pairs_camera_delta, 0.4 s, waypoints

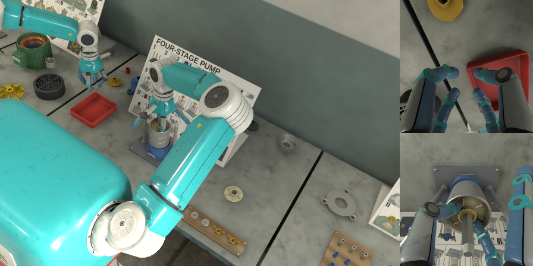R -124 -28 1174, -13 67 73, -20 -74 64, 26, tips 0 -20 123, 86 0 117, 0 20 122, -86 0 117. L -393 -182 1365, -12 66 74, 99 15 3, 33, tips 0 23 123, 23 0 123, 0 -23 123, -23 0 123. Base. Camera 1004, 13 -67 -74

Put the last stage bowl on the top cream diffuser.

R: position x=+2 y=-10 z=-11 grip=+7 thumb thumb_x=+0 thumb_y=-3 thumb_z=+0 index index_x=+5 index_y=+0 index_z=-4 middle middle_x=+0 middle_y=+2 middle_z=+0 ring ring_x=-7 ring_y=+0 ring_z=-5 | L: position x=+0 y=+0 z=+0 grip=-1 thumb thumb_x=+0 thumb_y=+0 thumb_z=+0 index index_x=+0 index_y=+0 index_z=+0 middle middle_x=+0 middle_y=+0 middle_z=+0 ring ring_x=+0 ring_y=+0 ring_z=+0 | base forward=+0 left=+0 turn_left=+0.0
